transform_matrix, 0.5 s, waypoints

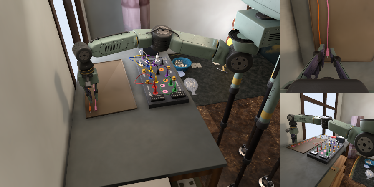R 906 -60 61, 0 0 -100, -100 -3 0, 15. Base. Camera 782 781 728, -10 -77 -63, -98 17 -5
matrix: 0.034 -0.999 -0.003 0.906 -0.999 -0.034 0.001 -0.060 -0.001 0.003 -1.000 0.061; gripper: 0.015
base: 0.000 0.000 0.000

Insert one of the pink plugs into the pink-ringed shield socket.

matrix: 0.035 -0.999 -0.004 0.905 -0.999 -0.035 0.001 -0.042 -0.001 0.004 -1.000 0.025
